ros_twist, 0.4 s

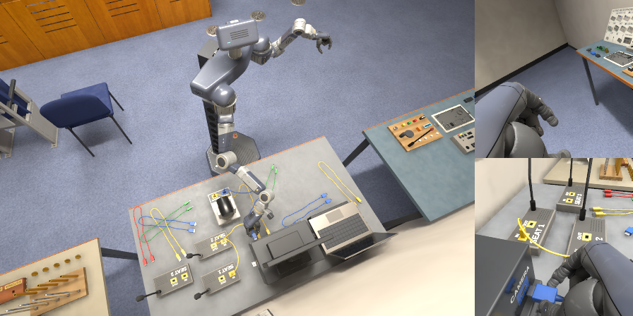R 498 -671 126, 43 -40 -81, -67 -74 1, 7, tips 16 32 124, 17 62 125, 6 45 63, -10 43 55, -22 42 51. L 411 468 430, 47 3 -88, -61 -72 -34, 19, tips 15 -23 124, 15 -71 126, 6 -44 74, -10 -40 66, -21 -39 60. Base. Camera 504 -872 1477, -20 38 -90, 89 46 0

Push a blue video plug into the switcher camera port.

right_twist: {linear: {x: 0.015, y: -0.013, z: 0.000}, angular: {x: 0.01, y: 0.00, z: -0.01}}
right_gripper: {position: 0.000}
right_thumb: {thumb_x: 0.000, thumb_y: 0.000, thumb_z: 0.000}
right_index: {index_x: 0.000, index_y: 0.000, index_z: 0.000}
right_middle: {middle_x: 0.000, middle_y: 0.000, middle_z: 0.000}
right_ring: {ring_x: 0.000, ring_y: 0.000, ring_z: 0.000}
right_little: {little_x: 0.000, little_y: 0.000, little_z: 0.000}
left_twist: {linear: {x: 0.000, y: 0.000, z: 0.000}, angular: {x: 0.00, y: 0.00, z: 0.00}}
left_gripper: {position: 0.019}
left_thumb: {thumb_x: 0.000, thumb_y: 0.000, thumb_z: 0.000}
left_index: {index_x: 0.000, index_y: 0.000, index_z: 0.000}
left_middle: {middle_x: 0.000, middle_y: 0.000, middle_z: 0.000}
left_ring: {ring_x: 0.000, ring_y: 0.000, ring_z: 0.000}
left_little: {little_x: 0.000, little_y: 0.000, little_z: 0.000}
cmd_vel: {linear: {x: 0.000, y: 0.000}, angular: {z: 0.000}}
